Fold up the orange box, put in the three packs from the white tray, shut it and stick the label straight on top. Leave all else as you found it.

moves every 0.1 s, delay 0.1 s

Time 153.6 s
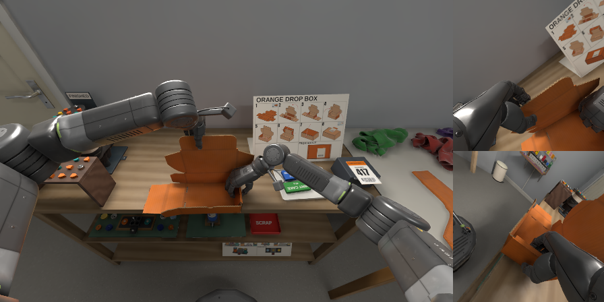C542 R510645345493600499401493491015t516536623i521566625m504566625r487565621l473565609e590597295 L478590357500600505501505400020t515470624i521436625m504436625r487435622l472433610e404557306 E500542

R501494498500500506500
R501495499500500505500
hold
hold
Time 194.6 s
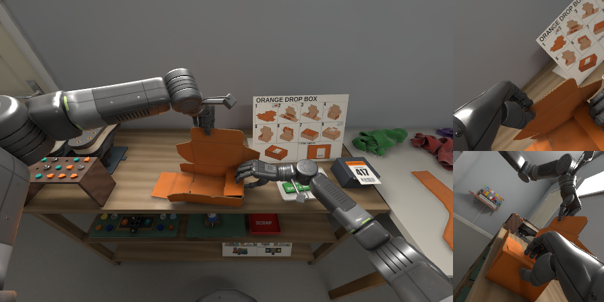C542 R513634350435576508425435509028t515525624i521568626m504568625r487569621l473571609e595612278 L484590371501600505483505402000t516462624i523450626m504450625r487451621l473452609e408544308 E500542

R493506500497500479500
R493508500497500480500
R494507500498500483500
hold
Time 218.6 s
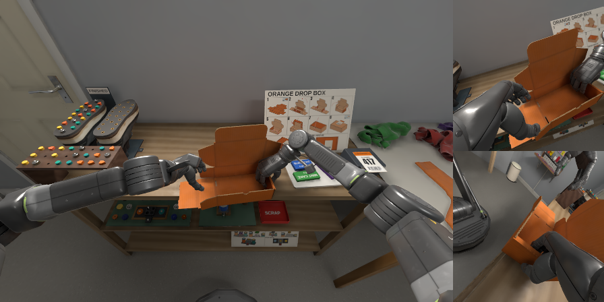C542 R539647359501600500402501480003t516535623i521553624m504553623r488553621l472551609e593590298 L479612340543590508504507400056t515489624i521418625m504418625r487417621l472415609e384580286 E500542

L500497510e516541489
L494501511501500499500e516541485
Rt499530486i498479489m501490494r500497498l501499499 L488505511e517541481
L481509510500497499500e516540476
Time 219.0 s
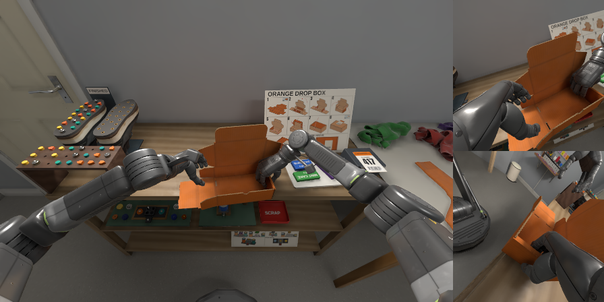C542 R539647359501600500402501480003t516535623i521553624m503553623r488553621l472551609e593590298 L479612344544589509502509400056t515489624i521418625m504418625r487417621l472415609e390596282 E500542

L476513507498496500500e516537474
L473517504497496500500e515533474
L471519502496496501500e514529473
Rm502489494 L472519500496495501500e512524475
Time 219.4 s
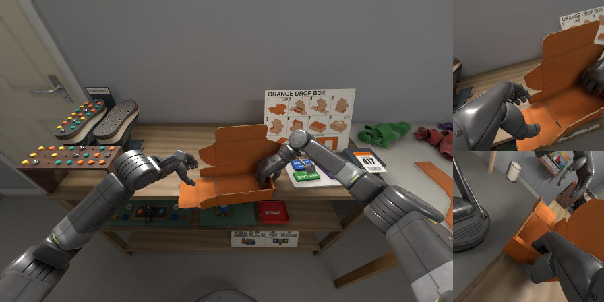C542 R539647359501600500402501480003t515535623i520553624m503553623r488552620l472551608e593590298 L469618347544590508506506400056t515489624i521418625m504418625r487417621l472415609e397611272 E500542

L474518498497495501500e510518478
L478516497497496501500e508515481
L483512497497498501500e506510486
L490507497e505506492
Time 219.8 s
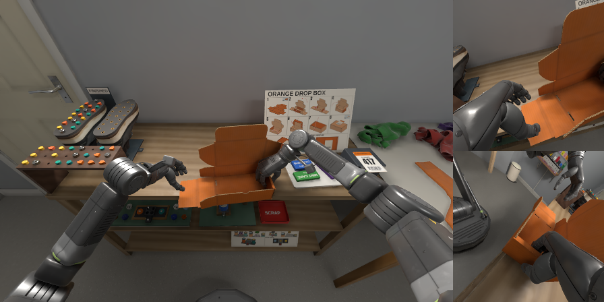C542 R539647359501600500402501480003t515535623i520553624m504553623r488552620l472551608e593590298 L459625347542590506512501401056t515489624i521418625m504418625r487417621l472415609e401619263 E500542

L496503498
hold
L500498499500499500500
hold
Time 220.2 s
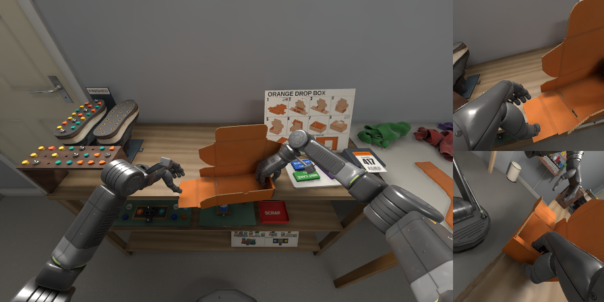C542 R539647359501600500402501480003t515535623i520553624m504553623r488552620l472551608e593590298 L457627346542591505512500401056t515489624i521418625m504418625r487417621l472415609e402621261 E500542

hold
Rt499518494i500487495m501494497r500499499l500499500
Rt500502500i500499500m500499500r500499500l500499500
Rt500499500i499501500m500501500r500501500l500501500
Rt500499499i499502499m500502499r500502500l500502500
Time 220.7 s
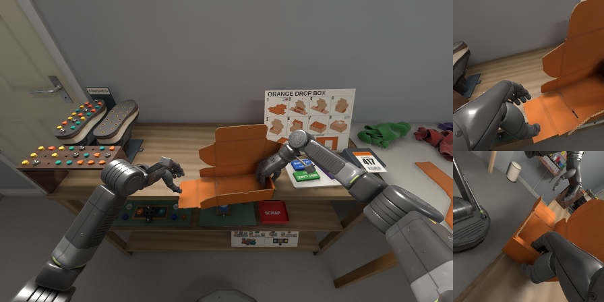C542 R539647359501600500402501480005t516534624i521554625m504553624r487553620l472551608e593590298 L457627346542591505513500401056t515489624i521418625m504418625r487417621l472415609e402621261 E500542

Rt499499499i500502499m500502499r500503500l500503500
Rt499498500i500502500m500502500r500503500l500503500
Rt499493500i500510500m500509501r500510501l499509500
Rt500488501i500516501m500515502r500516501l500518501
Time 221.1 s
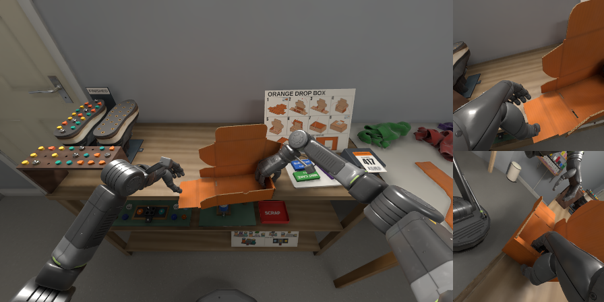C542 R539647359501600500402501480010t515531623i520557624m504556623r487556620l472554608e593591298 L457627346542591505513500401056t515489624i521418625m504418625r487417621l472415609e402620261 E500542

Rt500484501i500519501m500516501r500520501l500522501
Rt500483501i500518501m500517501l501521501
Rt500489500i500512500m500514500r500514500l500515500
Rl501508500
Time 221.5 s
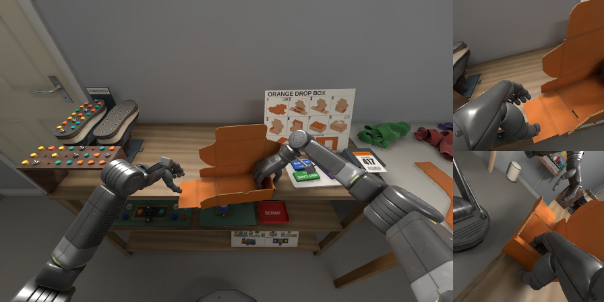C542 R539647359501600500402501480046t515515624i520578626m504575625r487576621l472578610e593591298 L457627346542591505513500401056t515489624i521418625m504418625r487417621l472415609e402620261 E500542

Rl501504499
hold
hold
hold
hold
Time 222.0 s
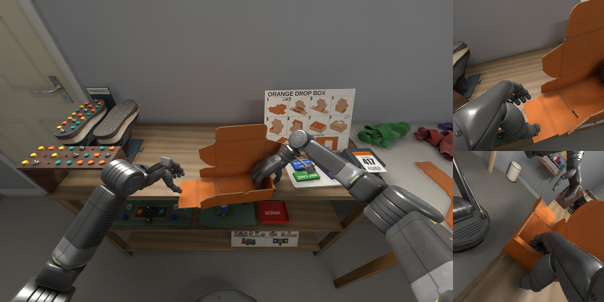C542 R539647359501600500402501480059t515509624i521584625m504584625r487585621l473587609e593591298 L457627346542591505513500401056t515489624i521418625m504418625r487417621l472415609e402620261 E500542

R500498499
R500497499
R500494499
R500490499
R500483499
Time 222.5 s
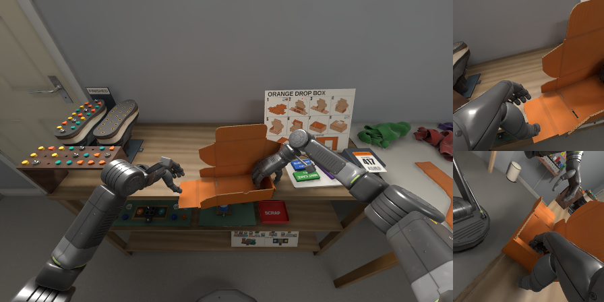C542 R539646359501600500402501480059t515509624i521584625m504584625r487585621l473587609e593590298 L457627346542591505513500401056t515489624i521418625m504418625r487417621l472415609e402620261 E500542

R501476499
R501470497500501500500
R501468495500503500500
R502468492499504501500
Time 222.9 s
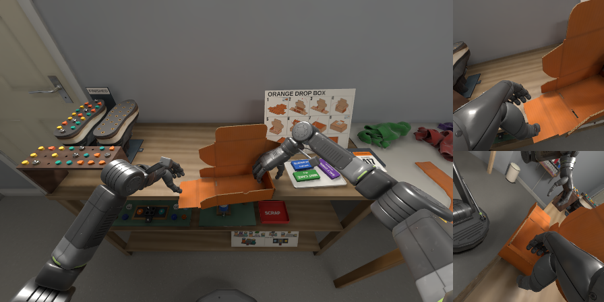C542 R539637359501600501402501481059t515509624i521584625m504584625r487585621l473587609e595588298 L457627346542591505513500401056t515489624i521418625m504418625r487417621l472415609e402620261 E500542

R498472492499506501500 L501501502
R487480492500509501500 L503504509
R476491495500512500500 L505508515
R470499497500513499500e497501502 L506510520
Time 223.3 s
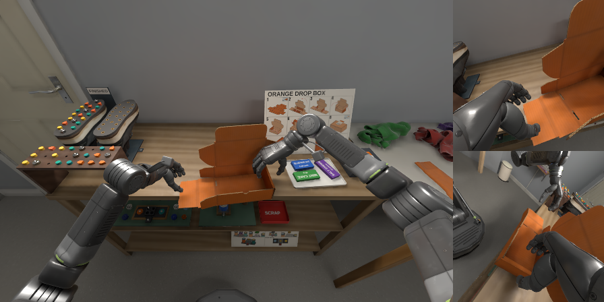C542 R537627356500600500400500491059t515509624i521584625m504584625r487585621l473587609e600585297 L458628349542591505513500401056t515489624i521418625m504418625r487417621l472415609e402621262 E500542

R471507498499512499500m500501500 L506512522
R476515498500509499500 L506511523
R484523498500506500500 L507512521
R492528499 L507511521
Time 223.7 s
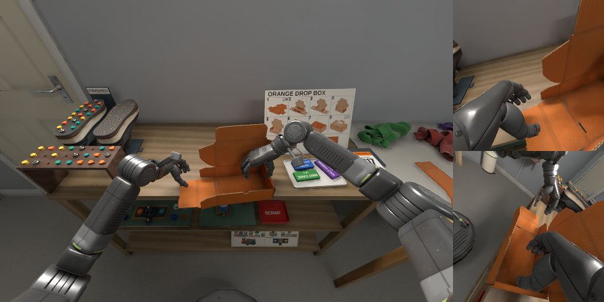C542 R526631355502600499400502506060t515509624i521584625m503584625r487585621l473587609e598586297 L460633357542591505513499401056t515489624i521418625m504418625r487417621l472415609e407621267 E500542

R497529499 L507512522501500501500
R500527499 L507512522
R500523499 L510512519
R500517499 L514512512
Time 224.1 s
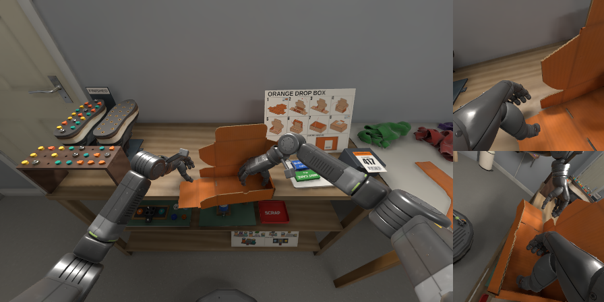C542 R525643355501600499400501507060t515509624i521584625m503584625r487585621l473587609e595592296 L463638366541591505513500401056t515489624i521418625m504418625r487417621l472415609e412621272 E500542

R500514499 L518511505
R500512499 L518509498
R500511499 L516507494
R500510499 L513505493
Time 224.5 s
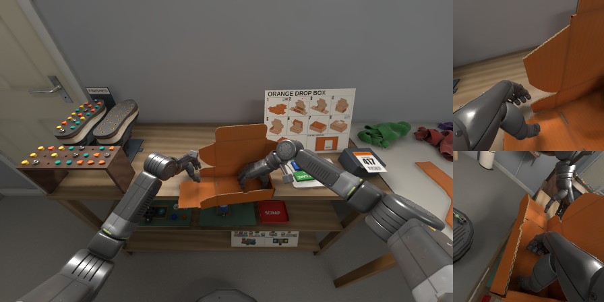C542 R525648355501600499400501507059t515509624i521584625m504584625r487585621l473587609e594594295 L470642368541591505513500401056t515489624i521418625m504418625r487417621l472415609e417622274 E500542

R501511498500501499500 L508503495
Ri501502501m501501501 L504501497
hold
Rt500500501m500502501
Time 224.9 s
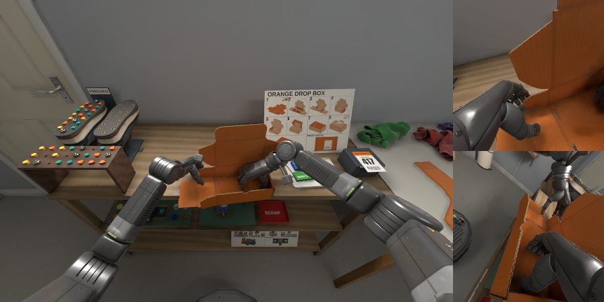C542 R525648356500600500400499508059t515509624i521583625m504583625r487585621l473587609e593595296 L473644367541591506513500401056t515489624i521418625m504418625r487417621l472415609e419623274 E500542

Rt500501501i500503500 L500500501
Ri500504500 L500500499
Rm500503501 L499501489500500499500
L500502477
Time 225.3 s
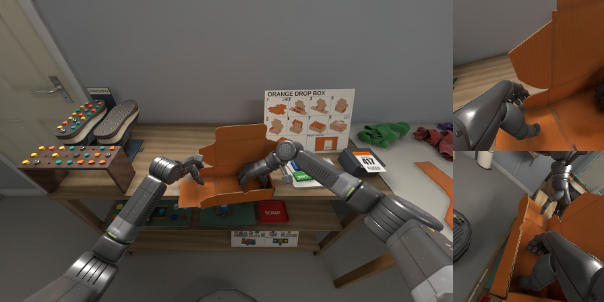C542 R525648356500600500400500508059t515509625i521583625m504583625r487585621l473587609e594595296 L473644367542591506513500401056t515489624i521418625m504418625r487417621l472415609e419623274 E500542

Ri500504500 L506502467
Ri499505500 L515501465
L527501470
Rm499504501 L536501479
